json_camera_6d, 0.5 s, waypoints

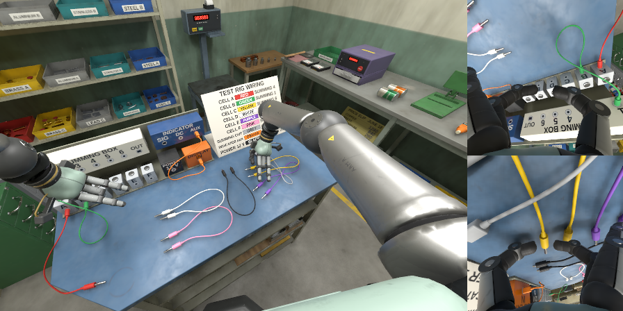R 94 52 849, -28 82 49, 32 57 -76, 24, tips 0 -22 129, 23 101 130, 0 20 131, -23 101 131. L -418 124 540, 0 52 86, -100 1 0, 21, tips 0 21 129, 23 -103 129, 0 -18 131, -23 -103 129. Base. Camera 1515, 0 -69 -73
{"right": {"position": [0.094, 0.052, 0.849], "rotation": [0.906, 0.059, 0.419, 0.316, 0.566, -0.762], "gripper": 0.024, "thumb": [0.000, -0.022, 0.129], "index": [0.023, 0.101, 0.130], "middle": [0.000, 0.020, 0.131], "ring": [-0.023, 0.101, 0.131]}, "left": {"position": [-0.418, 0.124, 0.540], "rotation": [0.012, 0.856, -0.516, -1.000, 0.012, -0.003], "gripper": 0.021, "thumb": [0.000, 0.021, 0.129], "index": [0.023, -0.103, 0.129], "middle": [0.000, -0.018, 0.131], "ring": [-0.023, -0.103, 0.129]}, "base": [0.000, 0.000, 0.000]}

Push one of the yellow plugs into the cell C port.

{"right": {"position": [0.092, 0.064, 0.860], "rotation": [0.906, 0.059, 0.419, 0.315, 0.567, -0.761], "gripper": 0.025, "thumb": [0.000, -0.022, 0.129], "index": [0.023, 0.102, 0.129], "middle": [0.000, 0.021, 0.130], "ring": [-0.023, 0.103, 0.129]}, "left": {"position": [-0.418, 0.125, 0.539], "rotation": [0.012, 0.857, -0.516, -1.000, 0.012, -0.004], "gripper": 0.021, "thumb": [0.000, 0.020, 0.129], "index": [0.023, -0.103, 0.129], "middle": [0.000, -0.019, 0.131], "ring": [-0.023, -0.103, 0.129]}, "base": [0.000, 0.000, 0.000]}
